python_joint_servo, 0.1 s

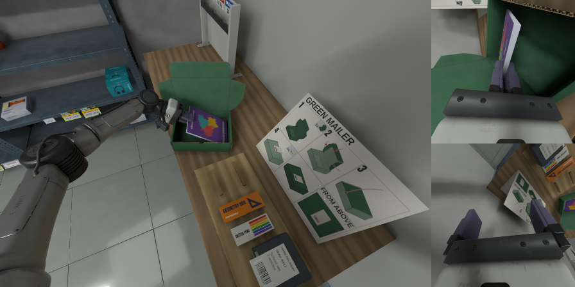R joints 18 122 11 118 -47 100 -150, 290 -409 497, 0 0 -100, 0 100 0, 94. L joints 68 41 -78 59 136 -58 7, 669 241 119, 19 -83 -53, -12 51 -85, 7. Torso joints 351. Base. Head 14 57. Camera 228 17 667, 53 13 -84, 24 -97 0
right.servo_j([0.321, 2.133, 0.199, 2.067, -0.827, 1.743, -2.616])
right.gripper.move(0.094)
left.servo_j([1.183, 0.710, -1.367, 1.037, 2.379, -1.004, 0.129])
left.gripper.move(0.007)
torso.move(0.351)
base.move(0.000, 0.000, 0.000)
head.move(0.243, 0.995)

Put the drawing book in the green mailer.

right.servo_j([0.321, 2.133, 0.199, 2.067, -0.827, 1.742, -2.615])
left.servo_j([1.177, 0.697, -1.369, 1.026, 2.369, -0.999, 0.127])
left.gripper.move(0.047)
